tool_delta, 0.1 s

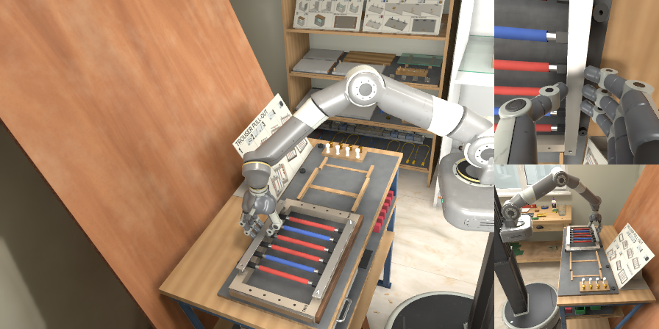R -87 1108 1174, -5 100 3, -90 -5 43, 20, tips 0 -25 175, 30 19 178, 0 18 178, -30 17 178. Base. Camera 2060, -7 58 81, 99 12 0

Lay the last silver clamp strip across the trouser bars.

R500500504500500500485t500522492i500488496m500489496r500488496
